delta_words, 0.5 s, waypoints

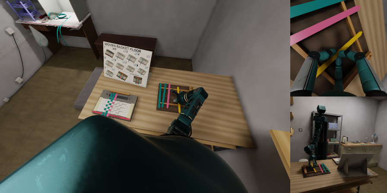R 273 733 440, 7 84 54, 91 -27 31, 9, tips 0 -16 152, 7 4 148, -13 7 152. Base. Head 44 58. Camera 766, 0 85 53, 100 0 0

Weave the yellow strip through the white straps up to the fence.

R left 16 up 24 near 4 close 9t500506497i499500500m507496497 B500500500
